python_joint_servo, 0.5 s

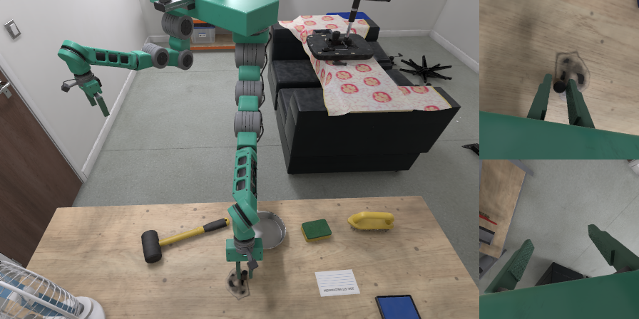R joints -6 8 93 17 106 164 112, 520 -177 228, 0 0 -100, 0 -100 0, 104. L joints 40 43 23 26 155 81 162, 571 719 23, 29 28 -92, 70 -71 0, 27. Torso joints 334. Base. Camera 801 918 908, -50 -47 -73, -68 74 -1
right.servo_j([-0.113, 0.142, 1.632, 0.288, 1.842, 2.865, 1.955])
right.gripper.move(0.104)
left.servo_j([0.692, 0.752, 0.403, 0.453, 2.702, 1.414, 2.826])
left.gripper.move(0.027)
torso.move(0.334)
base.move(0.000, 0.000, 0.000)

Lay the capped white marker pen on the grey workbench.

left.servo_j([0.692, 0.754, 0.401, 0.452, 2.702, 1.413, 2.827])
left.gripper.move(0.000)
